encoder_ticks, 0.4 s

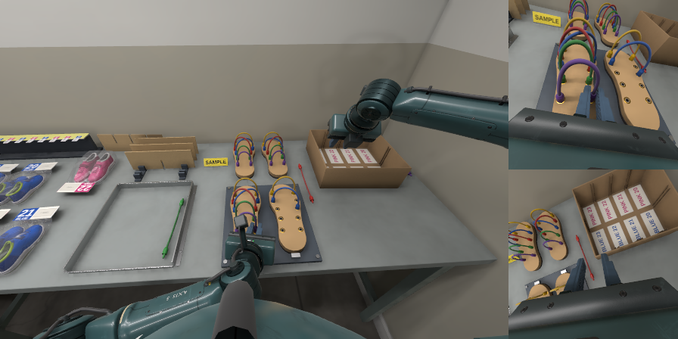R joints 98 54 -99 101 65 -69 -116, 581 -288 215, 54 -9 -84, -20 -98 -2, 30. L joints 24 16 -74 113 -27 -77 -112, 422 -32 53, 85 -19 -49, -21 -98 2, 11. Torso joints 444. Base. Camera 113 -6 540, 75 -5 -66, -7 -100 0
3167,2666,921,3192,2793,1260,727,30,2326,2234,1207,3334,1743,1175,774,11,444,0,0,2048

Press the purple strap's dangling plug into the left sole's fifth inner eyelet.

3167,2666,921,3192,2793,1260,727,30,2329,2232,1208,3336,1750,1168,768,26,444,0,0,2048
